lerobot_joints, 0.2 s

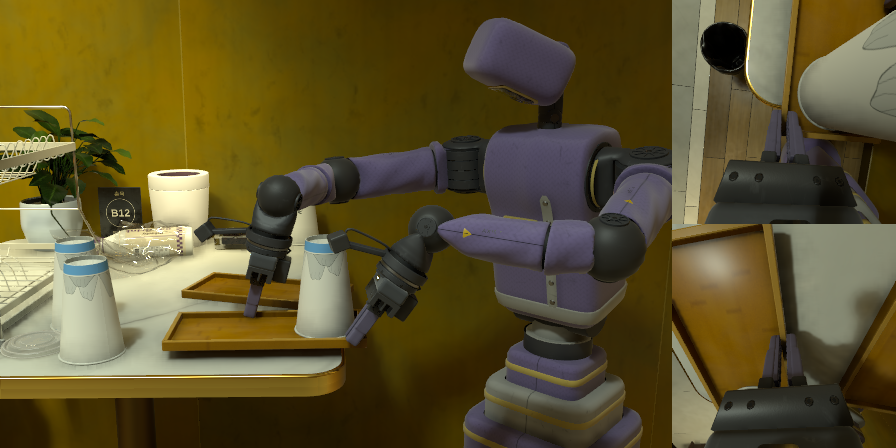R joints 94 42 -80 71 69 -88 -107, 507 -254 34, 19 -18 -97, -69 -72 0, 6. L joints 88 17 -81 88 60 -63 29, 479 -64 34, 41 -40 -82, -69 -72 0, 6. Torso joints 195. Camera 1142 550 378, -70 -68 -21, -70 71 0
{"right_j1.pos": 93.7, "right_j2.pos": 42.0, "right_j3.pos": -80.2, "right_j4.pos": 71.3, "right_j5.pos": 68.6, "right_j6.pos": -88.0, "right_j7.pos": -107.5, "right_grip.pos": 9, "left_j1.pos": 87.6, "left_j2.pos": 16.7, "left_j3.pos": -81.0, "left_j4.pos": 88.0, "left_j5.pos": 60.1, "left_j6.pos": -63.1, "left_j7.pos": 29.0, "left_grip.pos": 9, "t1.pos": 194.8}

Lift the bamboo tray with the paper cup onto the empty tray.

{"right_j1.pos": 95.8, "right_j2.pos": 41.9, "right_j3.pos": -79.5, "right_j4.pos": 71.3, "right_j5.pos": 69.3, "right_j6.pos": -90.5, "right_j7.pos": -107.9, "right_grip.pos": 0, "left_j1.pos": 90.8, "left_j2.pos": 17.0, "left_j3.pos": -81.5, "left_j4.pos": 88.5, "left_j5.pos": 63.3, "left_j6.pos": -63.8, "left_j7.pos": 29.0, "left_grip.pos": 0, "t1.pos": 195.0}
